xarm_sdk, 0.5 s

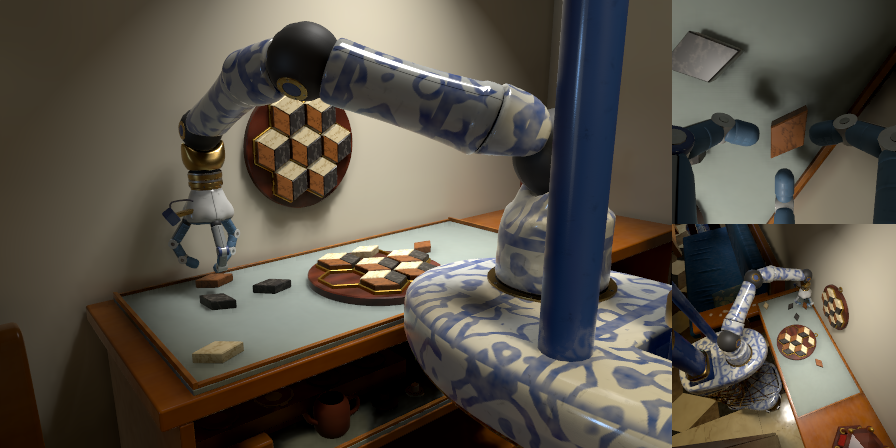R 582 257 46, 0 0 -100, 100 -7 0, 47, tips 0 -31 133, 28 16 133, -27 16 133. Base. Camera -343 622 374, 79 -55 -25, -58 -82 -3
arm.set_servo_cartesian([582.4, 257.1, 45.6, -179.8, -0.2, 85.8])
arm.set_gripper_position(282)
arm.move_thumb(0.0, -31.4, 132.7)
arm.move_index(27.6, 15.9, 132.8)
arm.move_middle(-27.1, 16.2, 132.6)
base.move(0.0, 0.0, 0.0)

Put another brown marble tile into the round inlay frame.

arm.set_servo_cartesian([589.0, 252.8, 16.9, -179.4, -0.1, 83.3])
arm.set_gripper_position(283)
arm.move_thumb(0.0, -31.3, 132.7)
arm.move_index(27.2, 15.3, 132.6)
arm.move_middle(-26.7, 16.3, 132.6)
